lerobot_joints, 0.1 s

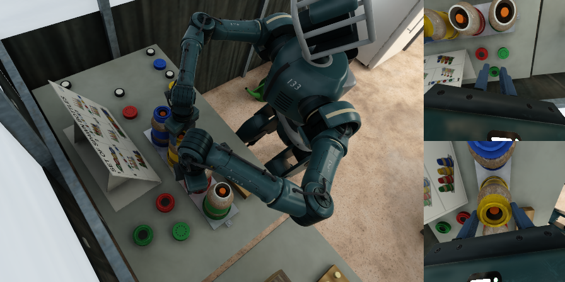R joints 102 2 -97 72 103 -88 -52, 478 52 174, 0 0 -100, -85 -52 0, 66. L joints 108 45 -88 81 101 -107 38, 508 276 283, 0 0 -100, 0 100 0, 23. Torso joints 352. Base. Camera 616 550 996, -24 -47 -85, -95 28 12
{"right_j1.pos": 101.7, "right_j2.pos": 2.3, "right_j3.pos": -96.6, "right_j4.pos": 72.4, "right_j5.pos": 103.2, "right_j6.pos": -87.7, "right_j7.pos": -52.3, "right_grip.pos": 60, "left_j1.pos": 108.0, "left_j2.pos": 45.2, "left_j3.pos": -87.6, "left_j4.pos": 81.1, "left_j5.pos": 100.5, "left_j6.pos": -106.9, "left_j7.pos": 37.9, "left_grip.pos": 21, "t1.pos": 351.8, "forward.pos": 0.0, "left.pos": 0.0, "turn_left.pos": 0.0}

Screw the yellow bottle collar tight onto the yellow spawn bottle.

{"right_j1.pos": 102.9, "right_j2.pos": 1.8, "right_j3.pos": -99.2, "right_j4.pos": 72.1, "right_j5.pos": 105.2, "right_j6.pos": -86.1, "right_j7.pos": -24.3, "right_grip.pos": 45, "left_j1.pos": 108.0, "left_j2.pos": 45.1, "left_j3.pos": -87.6, "left_j4.pos": 80.7, "left_j5.pos": 100.5, "left_j6.pos": -107.0, "left_j7.pos": 37.7, "left_grip.pos": 21, "t1.pos": 350.8, "forward.pos": -0.1, "left.pos": 0.1, "turn_left.pos": 0.0}
